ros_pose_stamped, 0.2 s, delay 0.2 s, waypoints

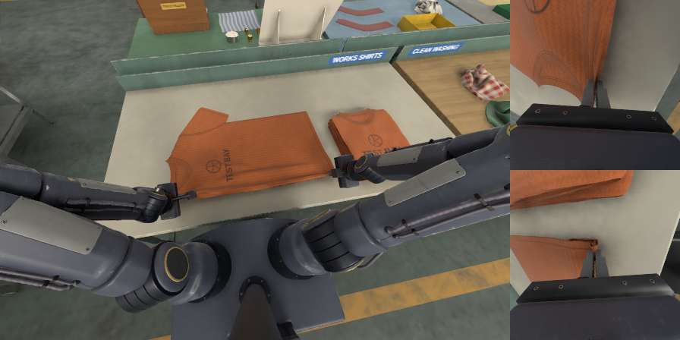R 311 -380 29, 42 0 -91, -91 0 -42, 3. L 311 228 28, 41 0 -91, -91 0 -41, 4. Base. Camera 35 -12 672, 47 -8 -88, -18 -98 0
right_pose: {position: {x: 0.3112, y: -0.3798, z: 0.0293}, orientation: {x: -0.692, y: 0.690, z: -0.151, w: 0.150}}
right_gripper: {position: 0.0033}
left_pose: {position: {x: 0.3112, y: 0.2275, z: 0.0282}, orientation: {x: -0.691, y: 0.692, z: -0.150, w: 0.149}}
left_gripper: {position: 0.0039}
base: {forward: 0.0000, left: 0.0000, turn_left: 0.000}

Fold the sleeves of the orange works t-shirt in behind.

right_pose: {position: {x: 0.3090, y: -0.3795, z: 0.0276}, orientation: {x: -0.693, y: 0.691, z: -0.147, w: 0.148}}
right_gripper: {position: 0.0006}
left_pose: {position: {x: 0.3090, y: 0.2278, z: 0.0277}, orientation: {x: -0.690, y: 0.692, z: -0.150, w: 0.151}}
left_gripper: {position: 0.0010}
